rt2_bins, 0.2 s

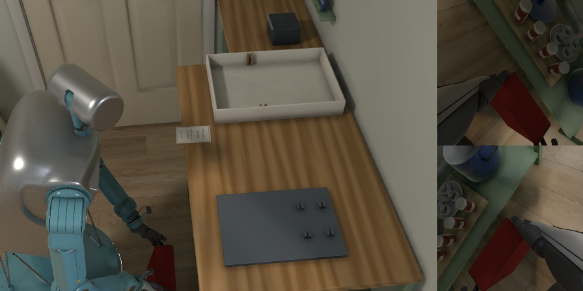R 371 -51 239, 31 87 -39, 26 -48 -84, 30, tips 56 104 75, 27 143 97, 4 154 102. L 371 41 241, 31 -87 -37, -27 -46 85, 29, tips 55 -104 74, 27 -143 97, 4 -153 102. Base. Camera 475 -1079 2049, 8 68 -73, 99 -11 1

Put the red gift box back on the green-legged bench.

0 128 127 136 128 128 128 216 128 128 128 128 128 128 129 127 129 128 127 136 128 128 128 217 128 128 128 128 128 128 128 128 128 128 128 128
